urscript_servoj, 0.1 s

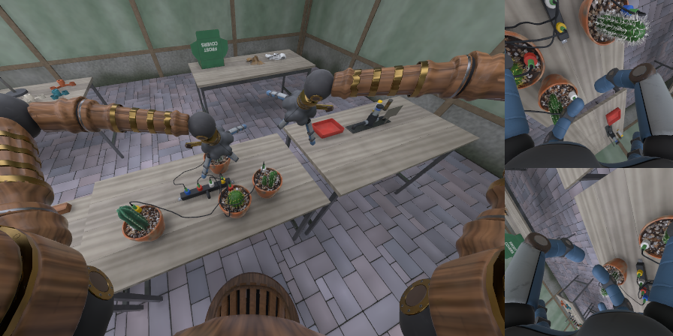R joints 47 108 -97 117 67 -60 -54, 769 -145 438, 59 9 -80, -59 73 -36, 25, tips 0 -22 163, 146 0 157, 0 22 163, -146 0 157. L joints 49 97 -101 128 59 -68 -40, 663 146 327, 48 -7 -87, 55 80 24, 31, tips 0 26 163, 146 0 158, 0 -25 163, -146 0 157. Torso joints 447. Base. Camera 114 3 886, 63 2 -77, 3 -100 0
servoj([0.8195, 1.8906, -1.6968, 2.0383, 1.1702, -1.0448, -0.9338]) # right
rq_move(223) # right
set_thumb([0.000, -0.022, 0.163]) # right
set_index([0.146, 0.000, 0.157]) # right
set_middle([0.000, 0.022, 0.163]) # right
set_ring([-0.146, 0.000, 0.157]) # right
servoj([0.8595, 1.7002, -1.7711, 2.2405, 1.0331, -1.1941, -0.6999]) # left
rq_move(214) # left
set_thumb([0.000, 0.026, 0.163]) # left
set_index([0.146, 0.000, 0.158]) # left
set_middle([0.000, -0.025, 0.163]) # left
set_ring([-0.146, 0.000, 0.157]) # left
set_torso([0.447])
set_base([0.000, 0.000, 0.0000])

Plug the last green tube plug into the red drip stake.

rq_move(222) # right
set_thumb([0.000, -0.023, 0.163]) # right
set_index([0.147, 0.000, 0.157]) # right
set_middle([0.000, 0.023, 0.162]) # right
set_ring([-0.146, 0.000, 0.158]) # right
servoj([0.8459, 1.7333, -1.8366, 2.2127, 0.9662, -1.1127, -0.9410]) # left
set_thumb([0.000, 0.025, 0.163]) # left
set_index([0.145, 0.000, 0.157]) # left
set_base([0.000, 0.000, -0.0001])
